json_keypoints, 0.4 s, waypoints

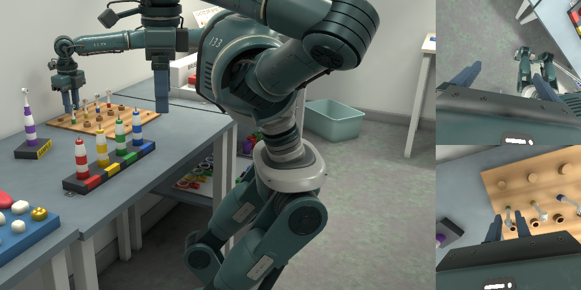R 572 -380 866, 0 0 -100, -49 -87 0, 28. L 233 345 1138, 0 0 -100, 0 -100 0, 110. Base. Camera 199 1117 1381, -7 -91 -40, -100 8 1
{"right": {"points": [573.0, -379.5, 986.0, 584.3, -358.6, 865.9, 560.5, -400.5, 866.0]}, "left": {"points": [233.4, 345.3, 1257.9, 233.4, 280.2, 1137.9, 233.3, 410.2, 1137.9]}, "base": [0.0, 0.0, 0.000]}

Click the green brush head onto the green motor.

{"right": {"points": [572.1, -378.8, 946.2, 583.5, -358.0, 826.1, 559.7, -399.8, 826.3]}, "base": [0.5, 0.4, 0.001]}
